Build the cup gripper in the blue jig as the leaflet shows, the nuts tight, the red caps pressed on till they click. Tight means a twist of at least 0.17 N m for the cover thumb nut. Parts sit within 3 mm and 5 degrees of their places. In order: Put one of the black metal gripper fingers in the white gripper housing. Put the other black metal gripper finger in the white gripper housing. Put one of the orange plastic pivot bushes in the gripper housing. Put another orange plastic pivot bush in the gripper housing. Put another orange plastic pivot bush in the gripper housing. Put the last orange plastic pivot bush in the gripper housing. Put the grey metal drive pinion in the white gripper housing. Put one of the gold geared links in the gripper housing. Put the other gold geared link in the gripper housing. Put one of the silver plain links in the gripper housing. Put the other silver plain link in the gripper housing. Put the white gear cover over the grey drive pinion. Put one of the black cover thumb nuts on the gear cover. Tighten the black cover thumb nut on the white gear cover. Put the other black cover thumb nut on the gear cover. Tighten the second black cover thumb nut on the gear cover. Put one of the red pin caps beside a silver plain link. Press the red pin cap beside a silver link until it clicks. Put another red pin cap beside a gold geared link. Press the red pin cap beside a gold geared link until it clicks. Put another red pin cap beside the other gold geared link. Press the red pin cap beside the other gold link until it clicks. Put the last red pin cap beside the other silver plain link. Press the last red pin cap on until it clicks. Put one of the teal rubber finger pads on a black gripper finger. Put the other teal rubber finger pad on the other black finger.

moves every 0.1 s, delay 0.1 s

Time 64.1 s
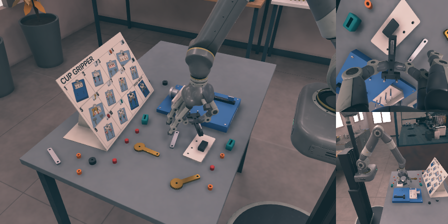C538 R529672457500600500404500474011t500480657i530600675m500515660r470594676e577517447

R517498522500466500500
R518499522500468500500
R517499521500472500500
R515499519500476500500
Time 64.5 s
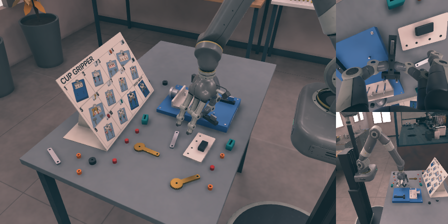C538 R537671468500600500433500425011t500480657i530600675m500515660r470594676e586516458

R513500517500481499500
R512502515500486499500
R511504514500492500500
R509505512
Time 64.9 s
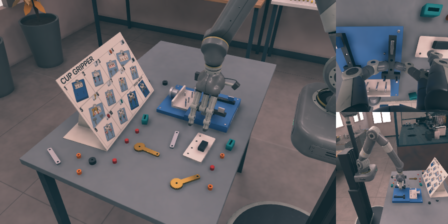C538 R542671475500600500454500411011t500480657i530600675m500515660r470594676e590517463

R506506507501499500500
R502506502
R500504499500500500500
hold
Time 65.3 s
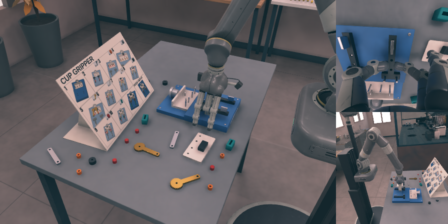C538 R545674478500600500458500409011t500480657i530600675m500515660r470594676e590518465

hold
hold
R499501500501500500500
R499503500502500499500
